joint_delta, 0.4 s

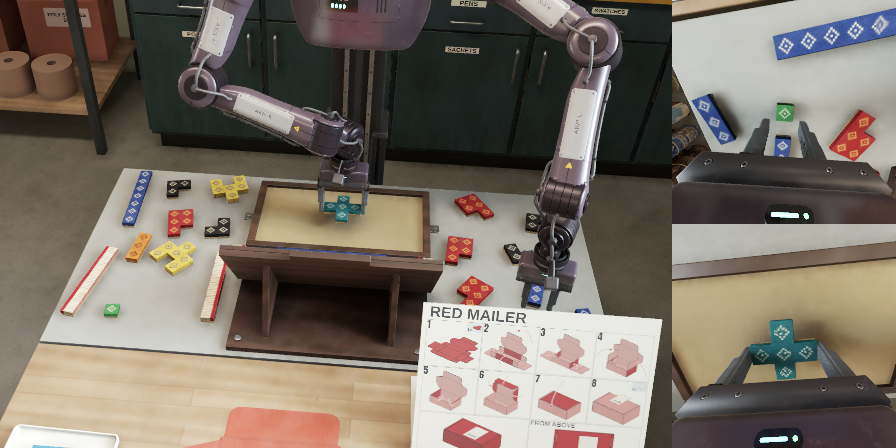R joints 18 24 -82 100 -62 -67 143, 170 -15 40, 0 0 -100, 0 -100 0, 89. L joints 71 50 -123 68 -40 5 100, 450 413 40, 0 -1 -100, -23 -97 1, 41. Torso joints 930. Base. Camera 1594 49 1204, -76 -4 -65, -8 100 2

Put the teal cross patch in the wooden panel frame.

R513506473486548516472495 L486481503471506509500500 B500500500
